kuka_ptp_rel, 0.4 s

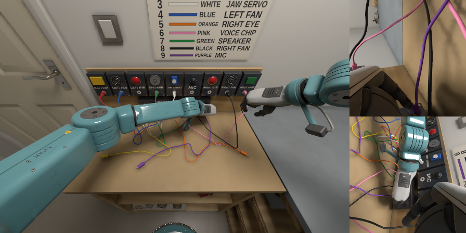R joints 125 75 -108 130 74 -53 -2, 489 -271 196, 35 -24 -90, 57 82 0, 11, tips 15 28 124, 16 65 125, 6 43 74. L joints 84 -4 -93 61 38 -30 -15, 643 -152 58, 75 0 -66, 0 100 -1, 0, tips 17 -36 124, 17 -57 124, 6 -35 72. Torso joints 238. Base. Head 0 46. Camera 176 0 494, 70 0 -72, 0 -100 0

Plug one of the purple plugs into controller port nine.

R: PTP_REL {A1 -0.06, A2 0.00, A3 -0.03, A4 0.08, A5 -0.13, A6 0.02, A7 0.10}
R: GRIP(10.8)
L: PTP_REL {A1 -0.15, A2 0.01, A3 0.33, A4 -0.29, A5 0.33, A6 0.09, A7 -0.70}
